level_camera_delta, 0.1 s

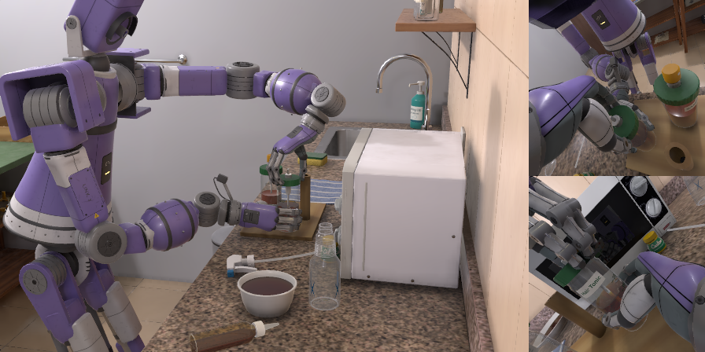R 61 587 1628, 74 21 63, 65 -1 -76, 47, tips 16 12 124, 22 73 125, 4 75 125, -13 77 122. L 55 493 1628, 0 100 0, 94 0 35, 56, tips 15 -11 125, 21 -82 126, 4 -81 126, -12 -76 122. Base. Camera 646, 0 29 96, 100 1 0

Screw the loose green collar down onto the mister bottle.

R499500500500500500485t502529495i499486497m500491498r500497500 L500500500500498500501t500501500i500499500m500499500r500499500 B500500500
